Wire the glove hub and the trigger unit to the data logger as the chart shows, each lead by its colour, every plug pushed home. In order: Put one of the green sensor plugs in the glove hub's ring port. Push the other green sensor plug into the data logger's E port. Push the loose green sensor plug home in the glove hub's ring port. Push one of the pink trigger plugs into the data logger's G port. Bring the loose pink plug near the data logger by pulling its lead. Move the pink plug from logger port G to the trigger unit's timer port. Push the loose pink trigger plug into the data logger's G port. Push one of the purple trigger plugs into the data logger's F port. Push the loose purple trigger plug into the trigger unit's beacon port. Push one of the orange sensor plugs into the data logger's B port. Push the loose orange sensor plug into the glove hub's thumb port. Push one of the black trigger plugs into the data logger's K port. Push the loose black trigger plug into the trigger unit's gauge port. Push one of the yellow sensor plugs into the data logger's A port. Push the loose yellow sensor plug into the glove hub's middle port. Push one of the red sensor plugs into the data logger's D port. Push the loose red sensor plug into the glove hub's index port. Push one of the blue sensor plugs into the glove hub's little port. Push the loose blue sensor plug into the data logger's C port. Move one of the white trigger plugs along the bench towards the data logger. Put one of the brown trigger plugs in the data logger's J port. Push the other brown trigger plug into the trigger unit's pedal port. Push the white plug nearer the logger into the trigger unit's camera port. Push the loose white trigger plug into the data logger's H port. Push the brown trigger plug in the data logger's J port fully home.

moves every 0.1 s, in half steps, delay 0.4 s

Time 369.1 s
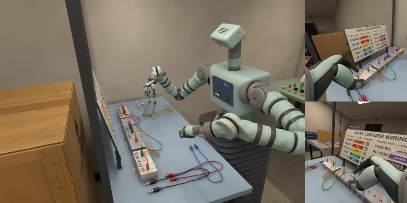C524 R493618543518577438417478449014t513521605i513558605m506536563e546647604 L529619427481577561598521504014t513480604i513442605m505464562e630603382

R501498502
B500499500
B500493500
B500482500
B500469499
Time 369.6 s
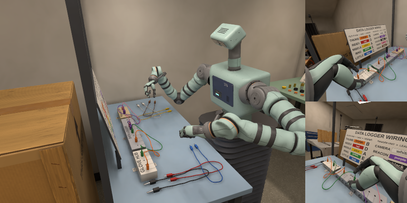C524 R494618543518577439417479449014t513521605i513558605m506536563e545649600 L529619427481577561598521504014t513480604i513442605m505464562e630603382

B499458499
B499450499
B499443499
B499439499
B500438498
